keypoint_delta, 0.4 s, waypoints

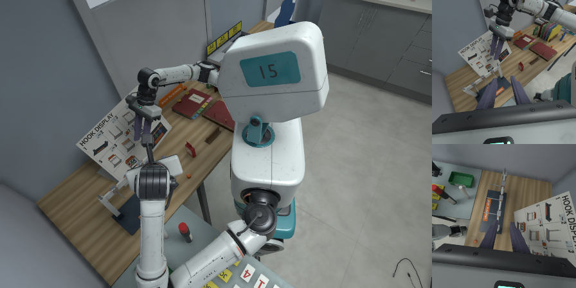R -342 727 585, -31 87 -37, -80 -3 60, 33. L -213 595 389, -26 71 66, 93 0 36, 38. Base. Camera 1012, -4 79 61, 100 5 0

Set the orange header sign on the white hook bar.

R512485631494509519494501519 L500500500
